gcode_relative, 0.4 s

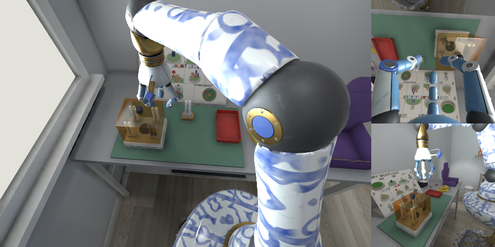R 335 392 265, 0 0 -100, 18 98 0, 38, tips 0 -33 146, 21 12 144, -21 12 144. Camera 7 177 699, 52 20 -83, 36 -93 0

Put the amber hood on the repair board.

G91 G1 X-3.3 Y76.2 Z-18.2 A0.0 B0.2 C-2.6 S46.0
M100 (thumb) 0.0 -6.9 3.9
M100 (index) 18.2 10.7 8.1
M100 (middle) -18.3 10.7 8.1
